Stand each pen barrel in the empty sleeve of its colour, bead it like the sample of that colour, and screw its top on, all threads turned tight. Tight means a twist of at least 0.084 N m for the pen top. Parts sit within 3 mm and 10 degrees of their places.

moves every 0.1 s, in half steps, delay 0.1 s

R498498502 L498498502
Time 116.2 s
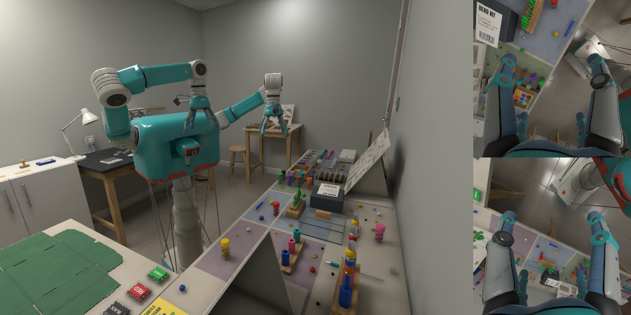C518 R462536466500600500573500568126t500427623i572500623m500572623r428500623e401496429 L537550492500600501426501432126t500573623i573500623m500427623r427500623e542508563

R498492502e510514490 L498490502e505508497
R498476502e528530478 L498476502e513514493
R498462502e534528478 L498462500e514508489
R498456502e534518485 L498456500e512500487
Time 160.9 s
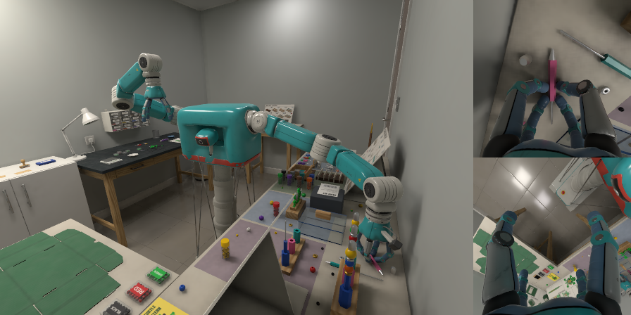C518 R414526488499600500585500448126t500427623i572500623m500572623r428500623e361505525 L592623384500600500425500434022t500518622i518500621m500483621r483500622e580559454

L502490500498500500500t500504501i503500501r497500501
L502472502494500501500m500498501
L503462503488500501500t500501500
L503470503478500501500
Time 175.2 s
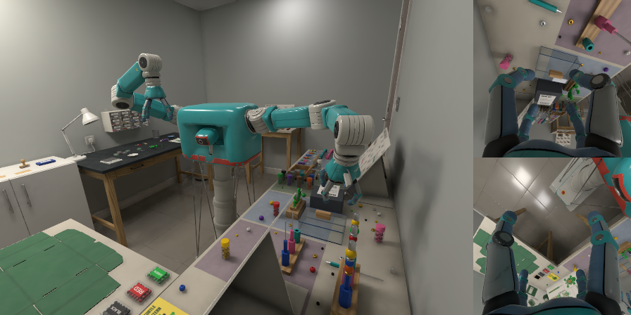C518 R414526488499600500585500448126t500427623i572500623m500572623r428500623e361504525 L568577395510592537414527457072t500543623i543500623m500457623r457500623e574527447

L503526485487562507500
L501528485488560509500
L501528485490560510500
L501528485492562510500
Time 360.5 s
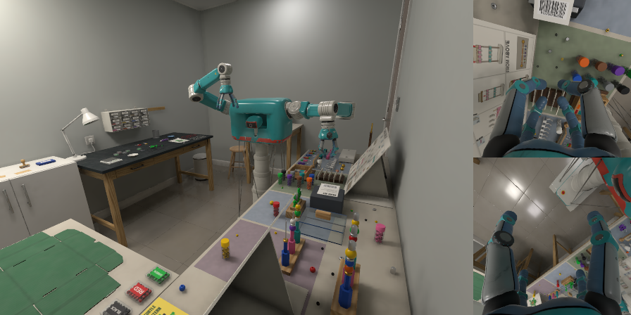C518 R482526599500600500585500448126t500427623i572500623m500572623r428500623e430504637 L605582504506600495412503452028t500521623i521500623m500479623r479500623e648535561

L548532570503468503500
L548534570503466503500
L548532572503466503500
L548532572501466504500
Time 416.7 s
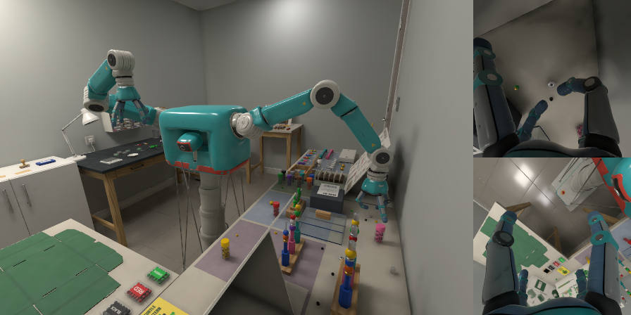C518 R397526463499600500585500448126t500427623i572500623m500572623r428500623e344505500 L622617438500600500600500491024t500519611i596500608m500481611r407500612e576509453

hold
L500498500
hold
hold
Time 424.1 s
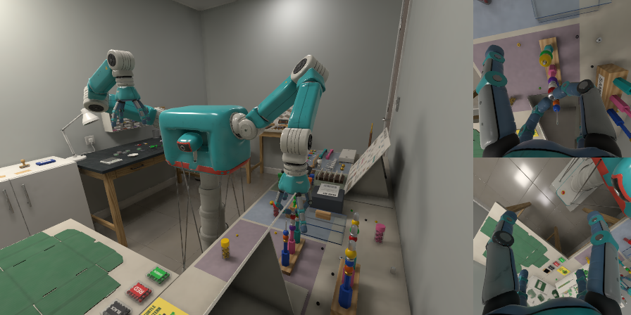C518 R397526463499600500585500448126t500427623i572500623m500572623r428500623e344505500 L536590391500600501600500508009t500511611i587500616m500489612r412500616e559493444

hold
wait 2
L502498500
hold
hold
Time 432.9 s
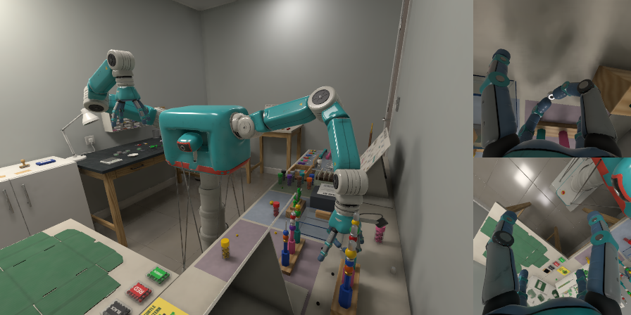C518 R397526463499600500585500447126t500427623i572500623m500572623r428500623e344505500 L570615385500600499541500409009t500511611i580500620m500488611r420500620e572516441

L467404497497506503500
L462404496497506503500
L460404496496508501500
L458404497497508503500
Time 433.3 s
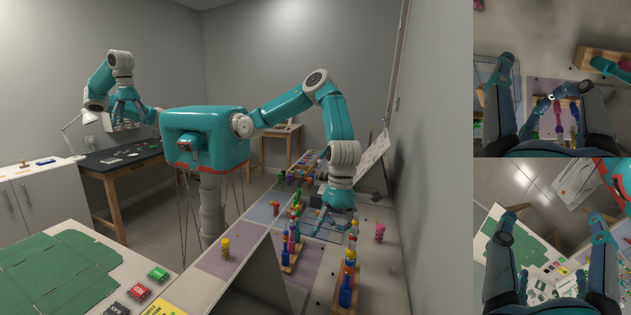C518 R397526463499600500585500448126t500427623i572500623m500572623r428500623e344505500 L563595384499600497537498407009t500511611i575500622m500488611r420500620e569502446

L456408497498508502500
L448414495497508503500e494478518
L437426493497506503500
L423458492497506503500
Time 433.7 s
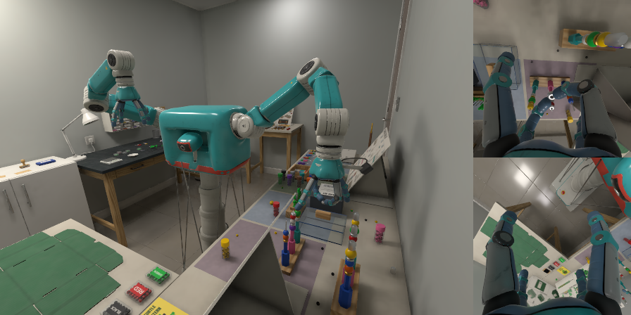C518 R397526463499600500585500447126t500427623i572500623m500572623r428500623e344505500 L554577382498600495532496405009t500511611i575500622m500488611r420500620e566494451

L414494490498508502500
L422526490498506500500
L437544491498504500500
L458544497498502502500
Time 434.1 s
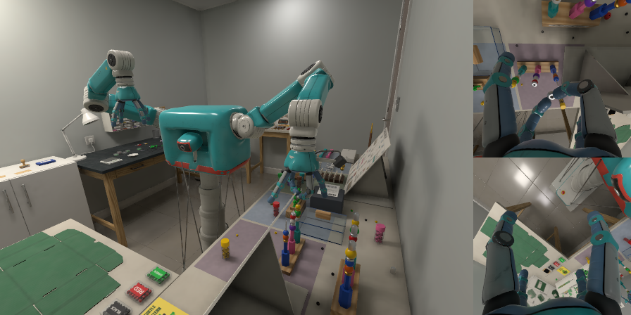C518 R397526463499600500585500447126t500427623i572500623m500572623r428500623e344505500 L535573380496600492526494404009t500511611i575500622m500488611r420500620e566498447

L479536498
L492518500
hold
L500498502
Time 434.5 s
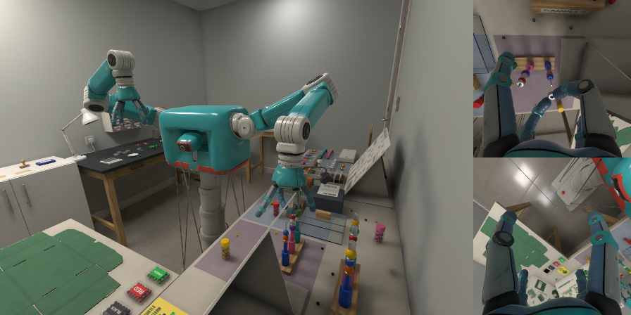C518 R397526463499600500585500448126t500427623i572500623m500572623r428500623e344505500 L529581379495600492526493404009t500511611i575500622m500488611r420500620e568507442

hold
hold
hold
hold
L500510500
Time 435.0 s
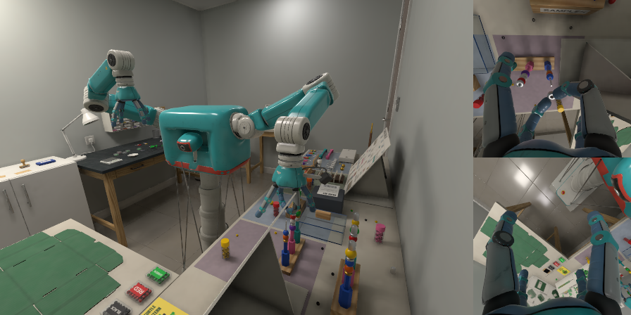C518 R397526463499600500585500447126t500427623i572500623m500572623r428500623e344505500 L529581379495600492526493404009t500511611i575500622m500488611r420500620e568506442

L498524500
L498528500
L500522500
L500516500
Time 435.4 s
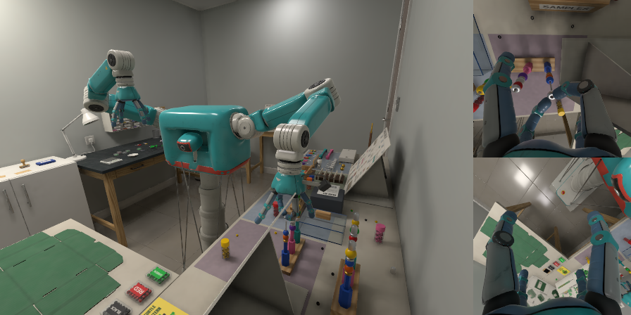C518 R397526463499600500585500448126t500427623i572500623m500572623r428500623e344505500 L528586379495600492526493404009t500511611i575500622m500488611r420500620e569510441

L500514500
L502518502
L502524502
L500526502
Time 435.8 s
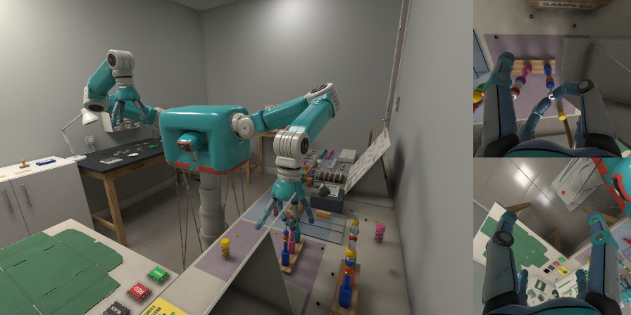C518 R397526463499600500585500448126t500427623i572500623m500572623r428500623e344505500 L528590378495600492526493404009t500511611i575500622m500488611r420500620e570514440

L500524502
L500512502
L500502502
hold
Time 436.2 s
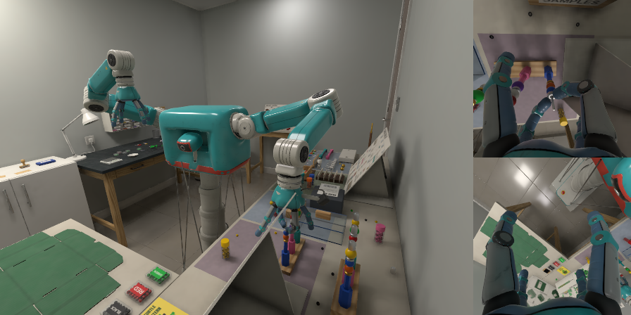C518 R397526463499600500585500447126t500427623i572500623m500572623r428500623e344505500 L528595379495600492526493404009t500511611i575500622m500488611r420500620e571518439

hold
Lt500498499m500505497r496500498
Lt500499500m500502499r499500499
Lt500501500m500499500r501500500
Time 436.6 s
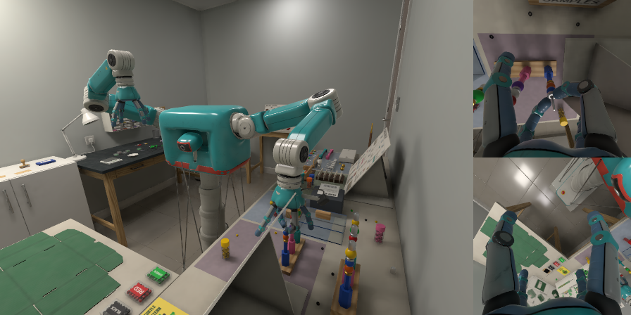C518 R397526463499600500585500447126t500427623i572500623m500572623r428500623e344505500 L528595379495600492526493404009t500511611i575500622m500489611r419500620e571518439

Lt500502499m500497500r501500501
Lt500504499m500496500
Lt500507500i509500496m500494500r493500496
Li512500494r491500494
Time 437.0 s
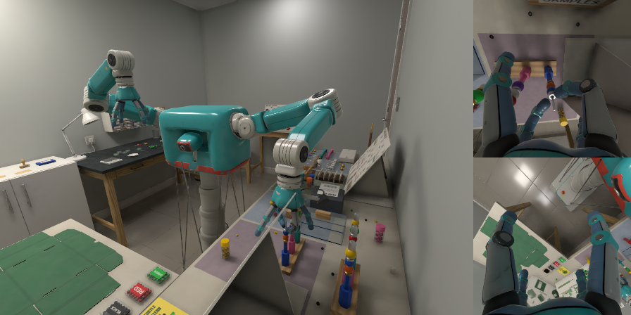C518 R397526463499600500585500447126t500427623i572500623m500572623r428500623e344505500 L528595379495600492526493404015t500514610i576500622m500486611r419500620e571518439

L500498500i514500491m500496501r490500493
Li511500492r495500496
Lr496500497
Li506500495r495500496
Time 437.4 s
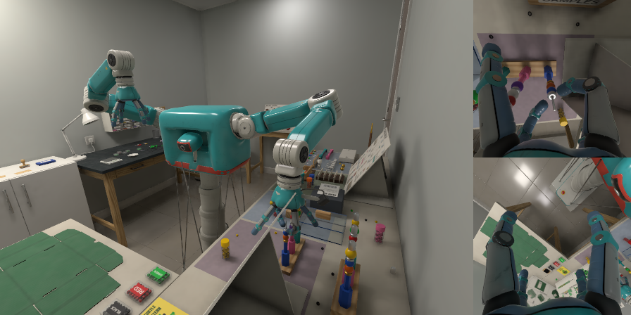C518 R397526463499600500585500448126t500427623i572500623m500572623r428500623e344505500 L528595378495600492526493404024t500519611i591500613m500482611r410500614e571519439

Lr494500495
hold
L500492502i502500499
L500472502
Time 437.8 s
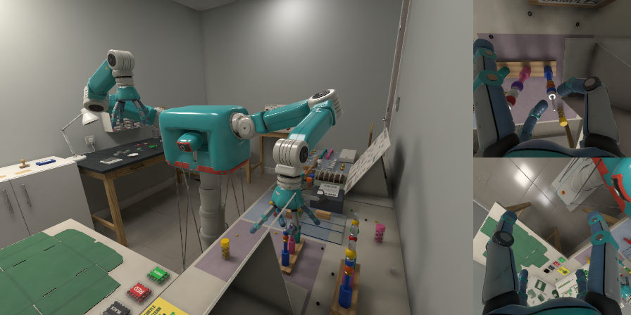C518 R397526463499600500585500448126t500427623i572500623m500572623r428500623e344505500 L528595378495600492526493404024t500519611i595500609m500481611r404500609e571519439

L501450504
L501440516
L498446531i501500499
L496468550500502500500i502500498
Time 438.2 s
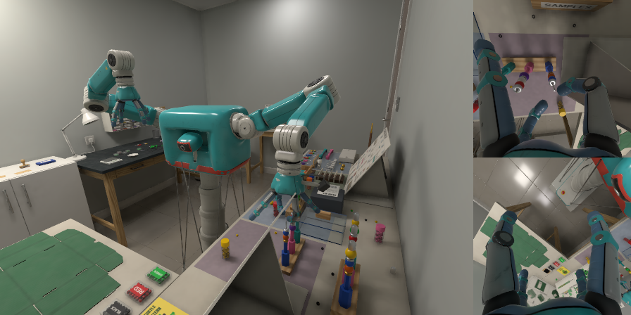C518 R397526463499600500585500448126t500427623i572500623m500572623r428500623e344505500 L528585381495600492526493404024t500519611i595500610m500481611r404500609e569508441

L497488562
L497496554500500500500
L498498539
L500498520
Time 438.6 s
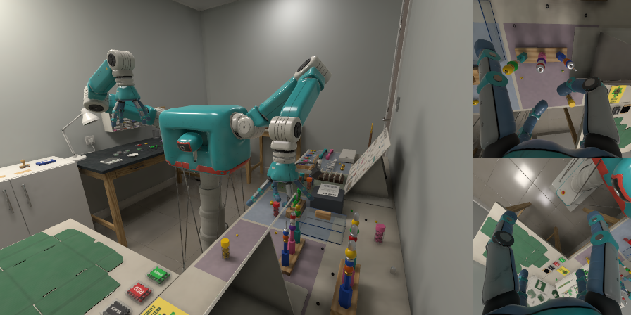C518 R397526463499600500585500448126t500427623i572500623m500572623r428500623e344505500 L527582392495600491525493403024t500519611i595500610m500481611r404500609e563493449

hold
hold
hold
L500498502
hold
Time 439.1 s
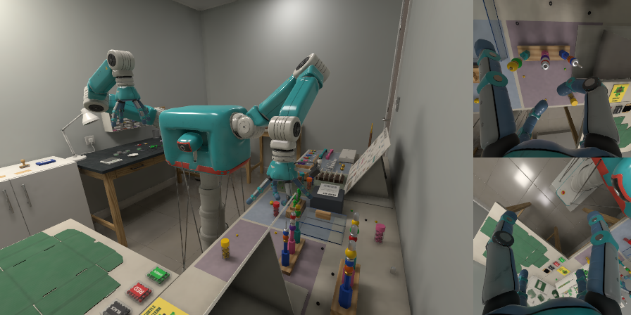C518 R397526463499600500585500448126t500427623i572500623m500572623r428500623e344505500 L527582394495600492525493403024t500519611i595500610m500481611r404500609e562491451

L500498500 B494500501
B482500501
B470500501
B460500501
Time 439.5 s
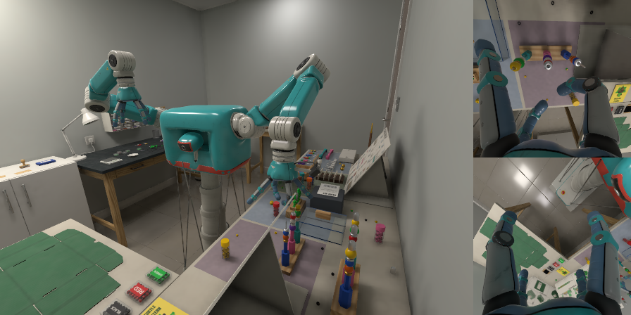C518 R398526465500600500585500447126t500427623i572500623m500572623r428500623e346505504 L528583396496600492525493403024t500519611i595500610m500481611r404500609e564491454

B451500501
B444500501
B440500501
B438499501
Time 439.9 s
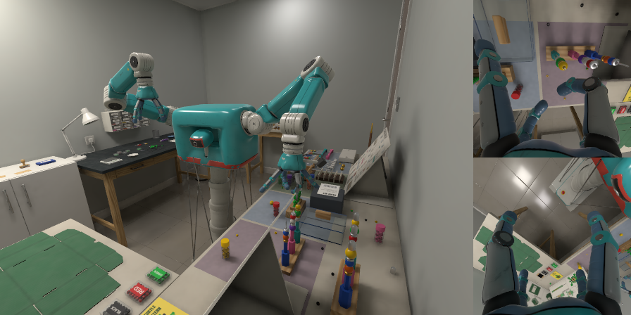C518 R410526484500600500585500447126t500427623i572500623m500572623r428500623e357505522 L540582414495600492525493403024t500519611i595500610m500481611r404500609e576491471

B438499501
B441499501
B448499500
B456499500
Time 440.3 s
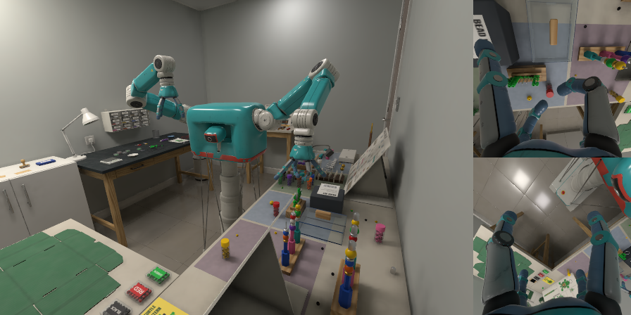C518 R425526507499600500585500447126t500427623i572500623m500572623r428500623e372505544 L555582437495600492525493403024t500519611i595500610m500481611r404500609e590491494

B466499500
B478499500
hold
hold
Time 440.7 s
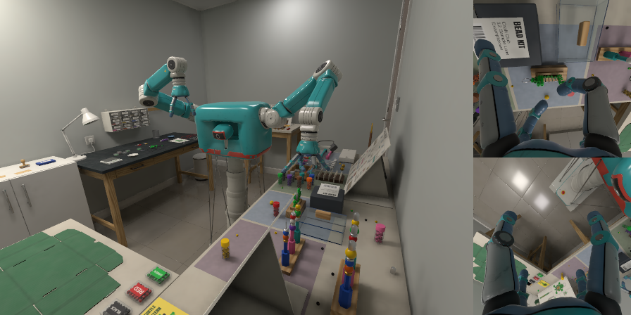C518 R432525519499600500585500448126t500427623i572500623m500572623r428500623e380505557 L563582450495600491525493403024t500519611i595500610m500481611r404500609e598491507

hold
hold
hold
Lt500502503i501500499m500498502r501500501 B500500500
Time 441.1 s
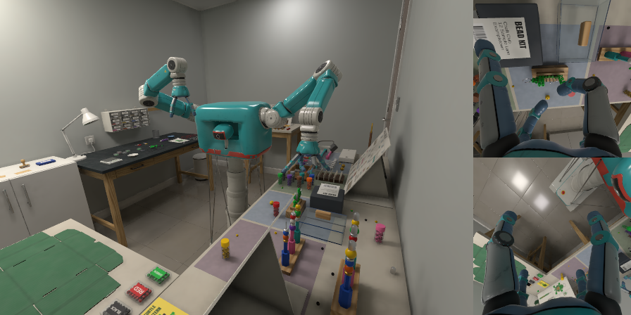C518 R433526520499600500585500448126t500427623i572500623m500572623r428500623e380505557 L563582450495600492525493403024t500519611i595500610m500481611r404500609e598491508

Lt500513510i496500503m500487509r506500505
Lt500531514i487500509m500467514r515500510
Lt500546509i482500511m500454510r520500512
Li485500508m500459502r517500509
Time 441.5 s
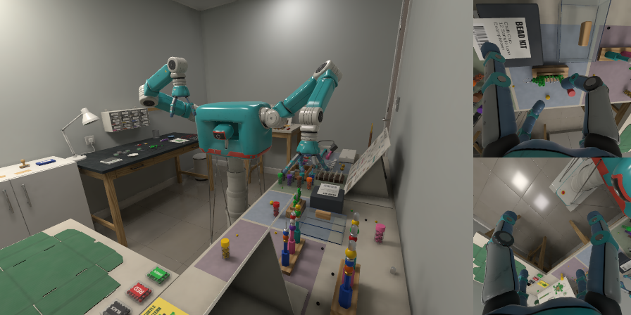C518 R433526520499600500585500448126t500427623i572500623m500572623r428500623e380505557 L563582451495600492525493403051t500533621i588500615m500468621r410500614e598491508

Lt500523497i492500503
Lt500510498i498500500
Li502500498r502500501
hold
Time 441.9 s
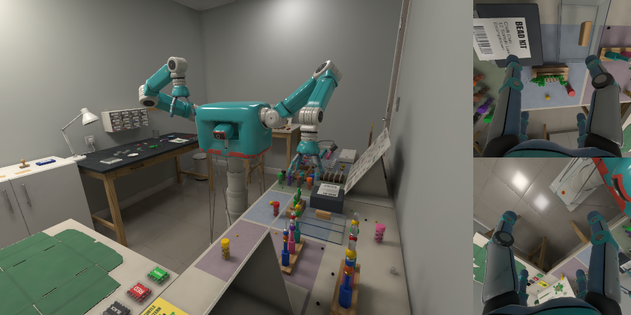C518 R433526520499600500585500448126t500427623i572500623m500572623r428500623e380505557 L563582451495600492525493403126t500571623i570500626m500428624r426500622e598491508

Lt500489500i495500497m500508500r510500501
L498498502t500488500i492500497m500512500r513500500
L497500503500502500500t500489500m500511500r512500500
L497500505t500493499i495500497m500510499r510500499
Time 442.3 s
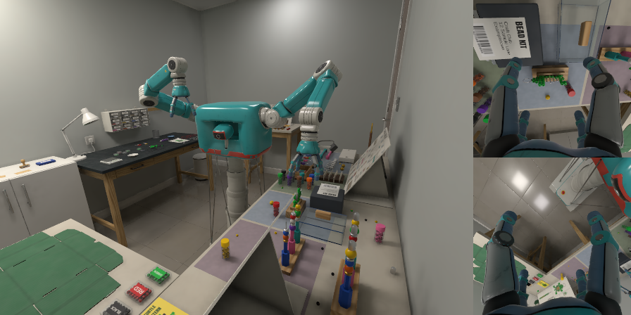C518 R433526520499600500585500448126t500427623i572500623m500572623r428500623e380505557 L563582451495600492525493403115t500564624i563500626m500435624r435500624e598491508

L495502505500504500500t500494500i491500499m500511500r511500500
L493502506500504500500t500495500i489500500m500511500r512500500
L493504506500504500500t500494500i488500500m500512500r512500500
L491504506500506500500t500493500i488500500m500511500r512500500
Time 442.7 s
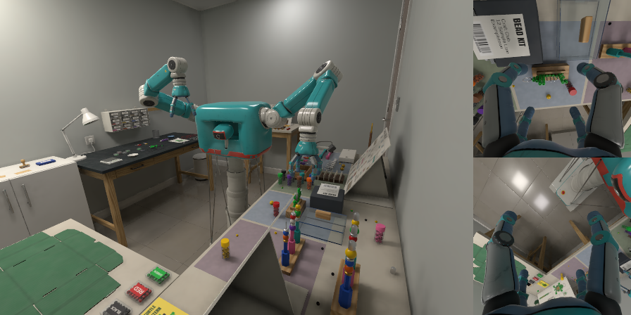C518 R433526520499600500585500448126t500427623i572500623m500572623r428500623e380505557 L562583451495600492523493403096t500556623i555500623m500446623r447500623e598492507

L488506509502508500500t500493500i488500500m500512500r512500500
L486508511502510500500t500492500i488500500m500512500r512500500
L482510512500510500500t500492500i488500500m500512500r512500500
L479512515502512498500t500491500i488500500m500513500r512500500
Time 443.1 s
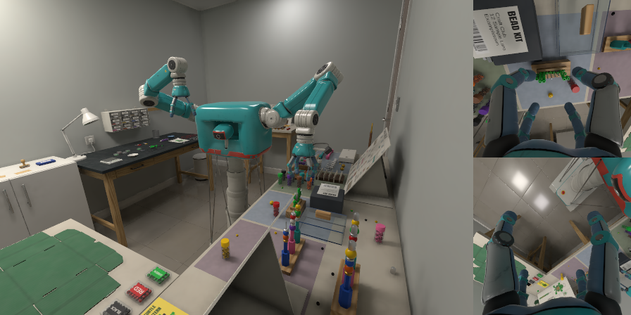C518 R433526520499600500585500448126t500427623i572500623m500572623r428500623e380505557 L559585453495600493517494402072t500547623i539500623m500462623r463500623e599493506

L477514517502514498500t500488500i488500500m500512500r511500500
L475516518502516500500t500488500i494500500m500506500r505500500
L473518518502516500500t500487500i494500500m500505500r504500500
L472520520502516498500t500498499i496500499m500504499r504500499
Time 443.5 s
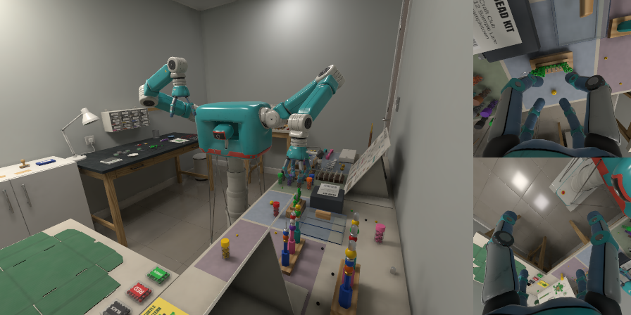C518 R433526520499600500585500448126t500427623i572500623m500572623r428500623e380505557 L554588456496600494508495400048t500535624i527500624m500474624r474500623e600497503

L468520521502518498500t500496498i489500497m500510497r510500497
L468522523502520500500t500498500i499500500m500502500r501500500
L468524523502520500500t500494499i496500498m500504498r504500498e546640474
L466524524502520498500t500492498i494500497m500507497r506500497e535660470
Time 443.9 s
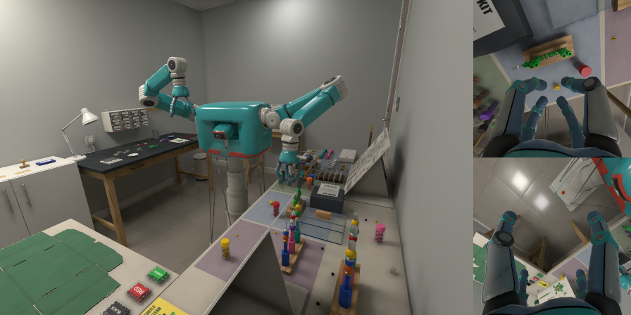C518 R433526520500600500585500448126t500427623i572500623m500572623r428500623e380505557 L547594461496600497492497400032t500527622i519500622m500481622r481500622e604509497

L464526522502522498500t500499501i502500501m500497501r498500501
L460528525501524496500t500499500i499500500m500500501r500500501
L461530527501524496500t500501501i506500502m500493502r494500502
L462534524502526498500r496500501
